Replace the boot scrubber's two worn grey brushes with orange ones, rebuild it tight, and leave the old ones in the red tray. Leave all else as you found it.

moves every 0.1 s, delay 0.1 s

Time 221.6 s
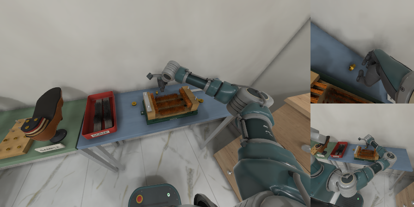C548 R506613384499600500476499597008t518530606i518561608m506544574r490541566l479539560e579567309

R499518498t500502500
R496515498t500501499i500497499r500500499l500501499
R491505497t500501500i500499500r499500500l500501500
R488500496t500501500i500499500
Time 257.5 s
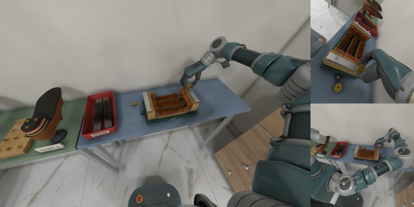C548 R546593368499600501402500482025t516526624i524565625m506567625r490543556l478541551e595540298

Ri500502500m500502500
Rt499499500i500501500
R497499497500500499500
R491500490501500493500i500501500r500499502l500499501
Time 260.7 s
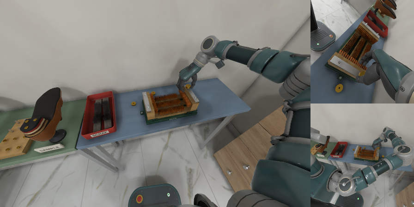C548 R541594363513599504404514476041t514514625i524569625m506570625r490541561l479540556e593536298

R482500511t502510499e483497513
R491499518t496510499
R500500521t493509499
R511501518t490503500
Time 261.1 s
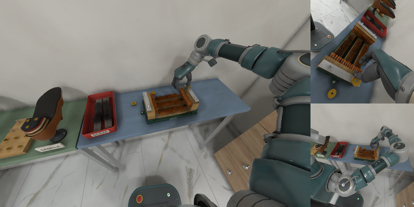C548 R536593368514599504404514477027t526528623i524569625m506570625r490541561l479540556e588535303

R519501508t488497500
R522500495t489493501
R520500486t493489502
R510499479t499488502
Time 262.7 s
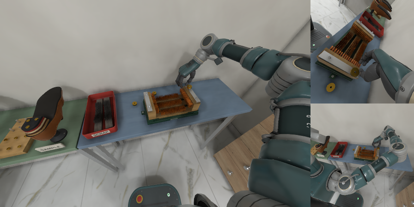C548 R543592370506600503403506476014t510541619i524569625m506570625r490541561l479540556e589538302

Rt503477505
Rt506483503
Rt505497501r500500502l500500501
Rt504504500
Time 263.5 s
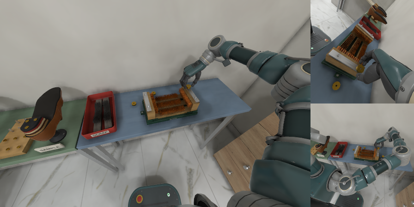C548 R546592368500600501403500476033t515523624i524570626m506571625r490541564l478540558e592540300

hold
Rr500499501l501500501
R499499498
R499500498501498500500
R499500498501493500500
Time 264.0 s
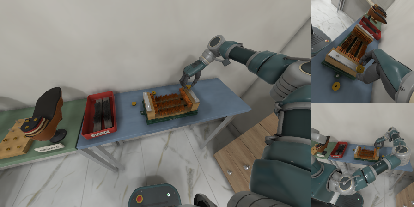C548 R546592368500600500403500476033t515523624i524570626m506571625r490540566l479539559e592540300

R499501498500483500500
R499500499500470500500
R499500499500460500500e461505527
R499499499500456500500
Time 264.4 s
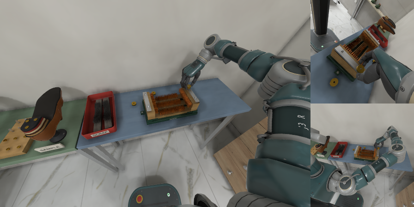C548 R546593368499600501415500447033t515523624i524570626m506571625r490540566l479539559e586541305

R499499499500459499500
R499499498500464499500e464501517
R499500498500468499500e467492512
R499499498500477500500e474487507
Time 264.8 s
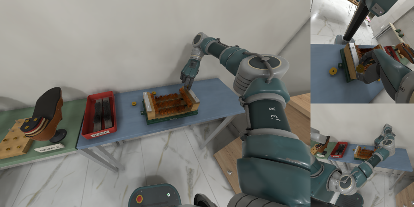C548 R546593368499600501456500410033t515523624i524570626m506571625r490540566l479539559e571542313

hold
R500499498
hold
hold
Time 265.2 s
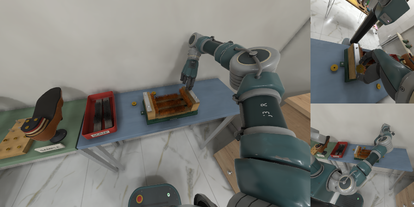C548 R546593368499600501470500405033t515523624i524570626m506571625r490540566l479539559e565538314

hold
hold
R500499498
hold
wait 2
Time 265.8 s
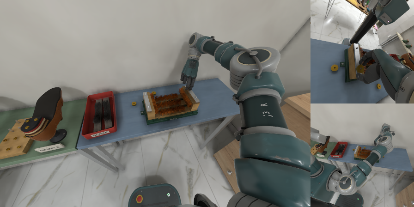C548 R546593368499600501469500405033t515523624i524570626m506571625r490540566l479539559e566538314

Rt500504500i500496500m500497501
R499500498500501499500t500505500i500494500m500496501
R499500498500503499500t500505500m500495500
R499500498500507500500t500502499i499499499m500499499
R499500498500517500500t501509498i499497499m500497498r500500499l500500499
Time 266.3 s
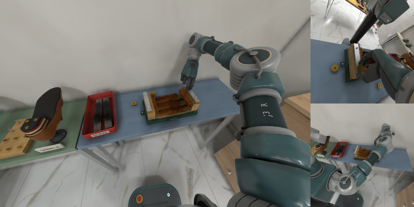C548 R546593368500600501468501405025t515526625i524565626m506567626r490540566l479539559e566538314

R499500498500530500500t502516496i499494498m500495498r500500497l500500497
R499500498501543500500t502516496i499493498m500494498
R499499498501552500500t504517495i499492498m500493498r500500497l501500497e550504475
R498499498500556500500t505519494i498492497m500491496r500500497
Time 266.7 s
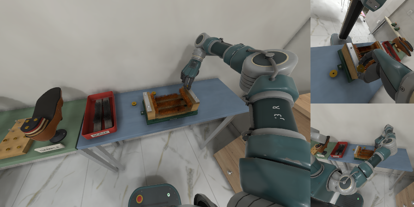C548 R546593368500600501434501425022t512528624i524564625m506566625r490540563l479540557e576538310

R498499498500557500500t507520494i498492497r500500497l500500498
R498499499500557500500t509519494m499490496r500500497l500500498e544494461
R499499499501556501500t512519494i498491498m499491497r500500497l500500498
R499498497501553501500e530488464
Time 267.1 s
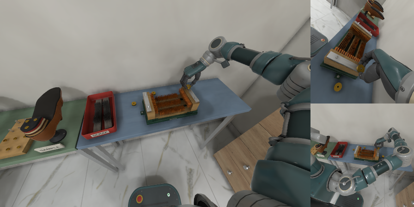C548 R546593368501600500400501495019t507530623i524563624m507565624r491540560l479540554e596538296

R499498497500550500500t515519494r500501498l500501498
R498499497500546500500
R498499498500542500500t518518495e504477484
R498499498500539500500t519517495m499492497r499501499l500501499
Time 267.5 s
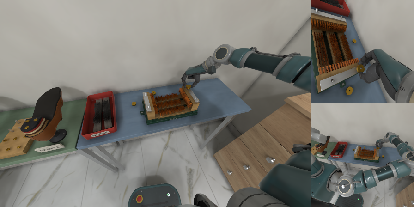C548 R546593368500600500421500561019t506530623i524563625m506565624r491540557l479540552e605532284

R499499497500537499500e494477495
R498499497500536499500t519513497i497493498m500494498r499501499l500501499e496490499
R499500499500537499500t515513496i497493497r500502499e497501505
R501500501500540499500t507514496i497492497m500489496e496509511
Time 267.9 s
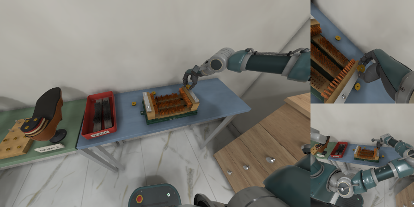C548 R545593368498600500462499592020t516531623i524563625m505568625r490541556l478542551e604524281

R503500501500544498500t500512496i498493497m500486494e493514517
R504500500499550498500t494510496i499495498m500490496e487517525
R505500499499555499500t494511496i500493498m500487496e476508531
R506500498499558499500i500495499
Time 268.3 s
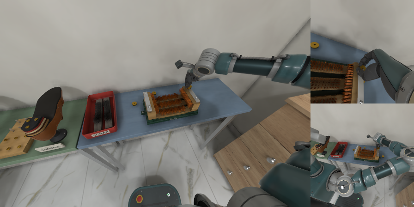C548 R545593368498600501521500598010t522538621i522559623m506568625r490543556l478542551e602529287

R507500497499559498500t499513496i500497500m499484495
R507502496498560498500t497508497i499498500m498486495e456495534
R506503495497559498500t497505499i499500501m499486496e454496532
R506503493497559498500t497500500i500504501m499488496e456500528
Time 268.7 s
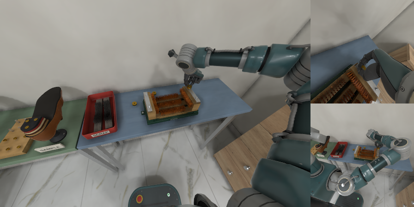C548 R545592369496600503585501553005t519541621i523553622m507570626r490543556l478542551e588527299

R506503491497559498500t499498501i500507502m498489497e460508525
R505503489496559499500t500497501i501509503m498490497e464515523
R503503488496552499500t499497501i501512504m498490497r500500501l500499501e469514518
R501502488497532499500t499497501i502514506r500499502l501499502e480509511
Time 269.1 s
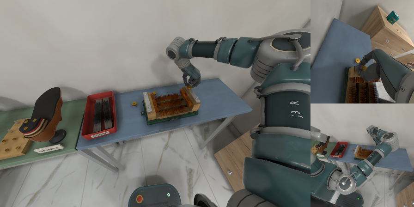C549 R546592369498600504597503475008t516536623i522547619m507571627r490543556l478542551e572528308

Ri502517507m499492498r500499503l501499503
Rt500499500r500499504l501499503
Rr500499504l500499503
Ri502510504m499498499r500500501l500500501
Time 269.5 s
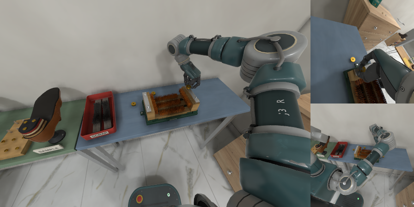C548 R546592368499600503586503449012t517529624i521545618m507567626r490542559l479540554e567529310

R499506498497497500500t497503500i500496499m500503501r500500498l500501499
R500506499497494500500t497502500i499493497m501505502r500500498
R500506499498493500500t497501499i499495497m501505501r500500498
R499506499499493499500t497501499i499498498m501504500l500500499
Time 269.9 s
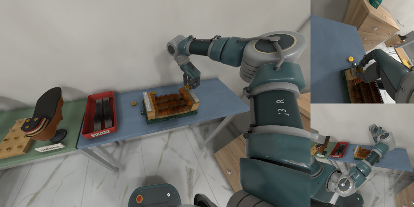C548 R546592369499600502588502452016t518527625i522548620m507567627r490541559l478541554e568529312

Rt498500500i500500499m500504500
R498500497t498496500i501513504m500506500r500500502l500499501
R498491498499499500500t498494500i502524507m499504499l500500502
R500482498499493500500i503530508m499500499l500500503
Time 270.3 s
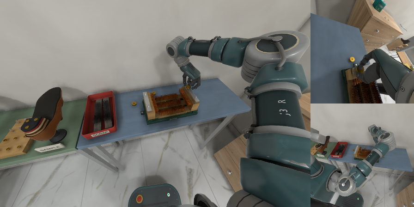C548 R546592368499600502591502458020t516525625i521547617m508573627r490541559l478541553e568529311

R504480497499479500500t500498500i502524505m499498499r500500502l500500503
R508484497499464500500i501506501l500500502e522484484
R511491497500453500500t500501500i500497500r500500502l500500502e533486477
R511497497500447499500m500499500r500500502e541493473
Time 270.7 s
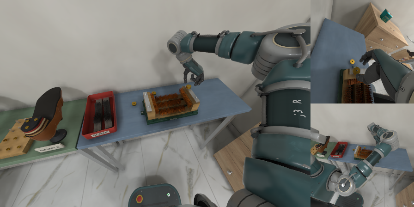C548 R548586368499600501599502484040t515520625i524577626m506573626r490541562l478540557e573524307

R511502496500445499500e546500469
R511506497500445500500r500500502e548508466
R511510497500445501500l501499501e550521464
R511513497500445500500r500499502e550533462
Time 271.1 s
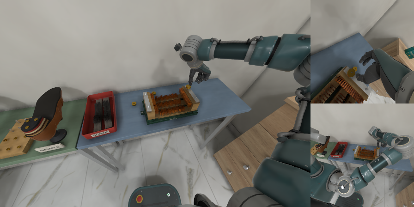C548 R553586367499600500582501558036t515521625i524572625m506572626r490541564l478540558e591523295

R512517496501445500500e544537462
R512520496501447500500l500499501e536532463
R511522497501452501500e525525470
R510523498500457501500
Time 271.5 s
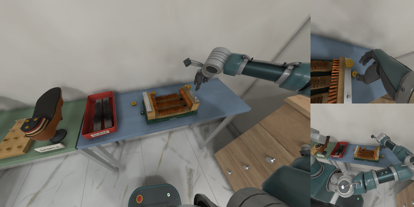C548 R558593366500600500517500599036t515521625i524572625m506572626r490540566l479539559e609536280

R509525498500461501500
R509528498500463501500
R508529498501465500500
R507526499501470500500
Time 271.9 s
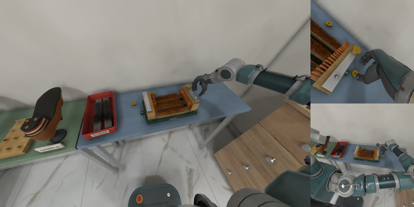C548 R562603366499600500460500592036t515521625i524572625m506572626r490540566l478539560e614543274

R505523499501476500500
R502515498501485500500
hold
R499499498500499500500
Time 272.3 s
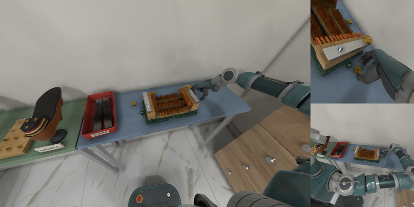C548 R564613366499600501431499573036t515521625i524572625m506572626r490540566l478539560e613548275

R499499499
hold
hold
hold
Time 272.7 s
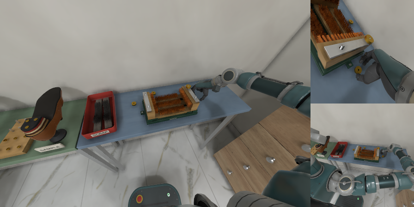C548 R564613366499600501431499572036t515521625i524572625m506572626r490540566l478539560e613548276

hold
R500499499
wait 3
R500505499
R501510499
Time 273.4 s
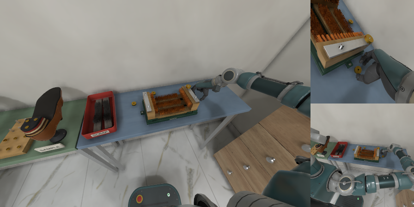C548 R564613366499600501431499572036t515521625i524572625m506572626r490540566l478539560e613548276

R500512499
R499510499
R499507498
hold
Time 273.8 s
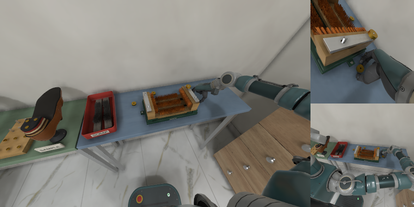C548 R565618366499600501431499572036t515521625i524572625m506572626r490540566l478539560e613549276

R499499499
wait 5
R498499499
hold
hold
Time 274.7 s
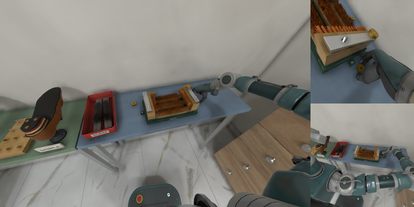C548 R565618366499600501431499572036t515521625i524572625m506572626r490540566l478539560e613549276

hold
Rt500506500i500494500m500494500
Rt500512500i500489500m500488500
Rt500504499i500498499m500498499
R499499499t501508498i499497499m500497498r500500498l501501498
Rt501513496i499496498m500495497r500500497
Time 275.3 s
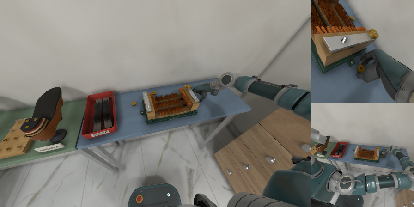C548 R564618366499600501431499572024t515527625i524565625m506566626r490540566l478539560e613549277

Rt501513497i499493499m500492498l501501497
Rt500509498i499495499m499493498r500500497
R499498499t500507498i499496499m499495498r500500497l500500498
Ri500497499l500500498
